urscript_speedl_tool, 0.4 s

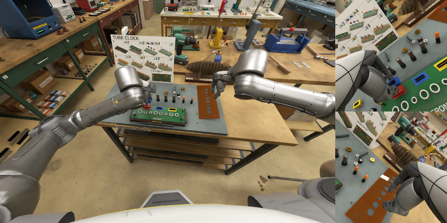R 233 394 451, 0 100 -1, -6 0 100, 13, tips 15 30 135, 16 71 135, 7 47 81, -11 43 72. L -109 449 456, 0 100 0, -12 0 -99, 4, tips 17 -38 133, 17 -66 135, 7 -49 68, -11 -47 60. Base. Head -4 50. Camera 554, 0 77 64, 100 0 0

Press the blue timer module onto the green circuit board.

speedl(in_tool([-0.001, 0.000, 0.000, 0.00, 0.00, 0.00]), a=5) # right
rq_move(223) # right
set_thumb([0.000, 0.000, 0.000]) # right
set_index([0.000, 0.000, 0.000]) # right
set_middle([0.000, 0.000, 0.000]) # right
set_ring([0.000, 0.000, 0.000]) # right
speedl(in_tool([0.132, -0.003, 0.061, 0.00, 0.00, 0.00]), a=5) # left
rq_move(255) # left
set_thumb([-0.002, 0.000, 0.002]) # left
set_index([0.000, 0.000, 0.000]) # left
set_middle([0.000, 0.000, 0.000]) # left
set_ring([0.000, 0.000, 0.000]) # left
set_base([0.000, 0.000, 0.000])
set_head([0.00, 0.00])
